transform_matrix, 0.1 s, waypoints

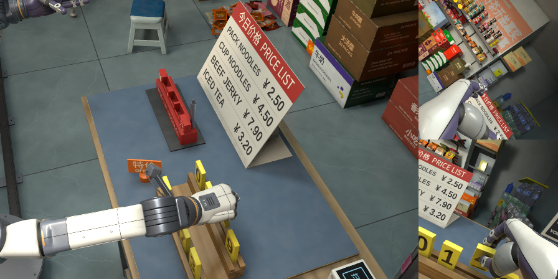R 709 -495 163, 35 28 -89, 93 0 37, 7, tips 14 31 124, 23 53 125, 6 53 124, -10 40 58, -21 39 53. L 512 87 385, 71 -70 12, -70 -71 -5, 96, tips 15 12 123, 21 -106 124, 4 -106 125, -13 -107 122, -28 -104 102. Camera 419 -1054 1069, 27 62 -74, 94 -35 5
right matrix: -0.105 0.930 0.353 0.709 0.961 0.004 0.276 -0.495 0.255 0.369 -0.894 0.163; gripper: 0.007; thumb: 0.014 0.031 0.124; index: 0.023 0.053 0.125; middle: 0.006 0.053 0.124; ring: -0.010 0.040 0.058; little: -0.021 0.039 0.053
left matrix: -0.118 -0.698 0.706 0.512 0.047 -0.714 -0.698 0.087 0.992 -0.049 0.117 0.385; gripper: 0.096; thumb: 0.015 0.012 0.123; index: 0.021 -0.106 0.124; middle: 0.004 -0.106 0.125; ring: -0.013 -0.107 0.122; little: -0.028 -0.104 0.102

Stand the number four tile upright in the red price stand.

right matrix: -0.105 0.928 0.357 0.711 0.963 0.005 0.270 -0.468 0.249 0.372 -0.894 0.227; gripper: 0.000; thumb: 0.017 0.052 0.116; index: 0.021 0.042 0.121; middle: 0.005 0.045 0.120; ring: -0.011 0.042 0.056; little: -0.021 0.040 0.052
left matrix: -0.118 -0.698 0.706 0.512 0.047 -0.714 -0.698 0.087 0.992 -0.049 0.118 0.386
